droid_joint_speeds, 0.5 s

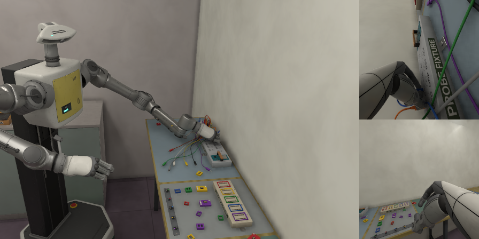R joints 26 114 -50 113 -119 -15 -99, 537 -419 280, 43 60 -67, 90 -22 38, 8, tips 17 33 122, 19 68 124, 7 46 80, -11 44 71. L joints 41 40 -51 68 -9 -39 22, 839 374 43, 49 62 -61, -83 55 -12, 0, tips 18 -40 121, 19 -60 123, 7 -49 67, -11 -47 60. Torso joints 747. Base. Camera 967 -1196 901, -21 88 -42, 97 25 5

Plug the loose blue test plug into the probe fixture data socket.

[0.00, 0.02, -0.02, 0.00, 0.02, -0.03, -0.02, 0.92, 0.000, 0.000, 0.000, 0.000, 0.000, 0.000, 0.000, 0.000, 0.000, 0.000, 0.000, 0.000, 0.00, 0.02, -0.01, 0.07, 0.03, -0.06, -0.03, 1.00, 0.000, 0.000, 0.000, 0.000, 0.000, 0.000, 0.000, 0.000, 0.000, 0.000, 0.000, 0.000, 0.001, 0.000, 0.000, 0.000]
